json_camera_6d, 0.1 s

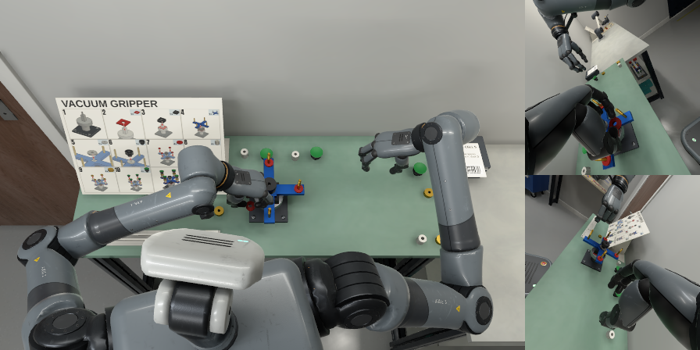R 290 -20 1050, 0 44 90, -96 -23 12, 46, tips 17 15 123, 26 78 125, 6 78 125, -13 40 66. L -27 70 1031, -1 46 89, -98 16 -9, 7, tips 17 -29 108, 25 -60 110, 6 -44 63, -14 -43 56. Camera 1141, 0 -45 -89
{"right": {"position": [0.290, -0.020, 1.050], "rotation": [-0.263, 0.864, -0.428, -0.965, -0.234, 0.120], "gripper": 0.046, "thumb": [0.017, 0.015, 0.123], "index": [0.026, 0.078, 0.125], "middle": [0.006, 0.078, 0.125], "ring": [-0.013, 0.040, 0.066]}, "left": {"position": [-0.027, 0.070, 1.031], "rotation": [0.178, 0.875, -0.451, -0.984, 0.156, -0.087], "gripper": 0.007, "thumb": [0.017, -0.029, 0.108], "index": [0.025, -0.060, 0.110], "middle": [0.006, -0.044, 0.063], "ring": [-0.014, -0.043, 0.056]}}

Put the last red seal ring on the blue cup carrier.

{"right": {"position": [0.290, -0.020, 1.050], "rotation": [-0.263, 0.864, -0.428, -0.965, -0.235, 0.119], "gripper": 0.046, "thumb": [0.017, 0.015, 0.123], "index": [0.027, 0.078, 0.125], "middle": [0.006, 0.078, 0.125], "ring": [-0.013, 0.040, 0.066]}, "left": {"position": [0.010, 0.069, 1.033], "rotation": [0.179, 0.873, -0.453, -0.984, 0.160, -0.080], "gripper": 0.000, "thumb": [0.018, -0.032, 0.106], "index": [0.025, -0.055, 0.107], "middle": [0.006, -0.045, 0.063], "ring": [-0.013, -0.042, 0.057]}}
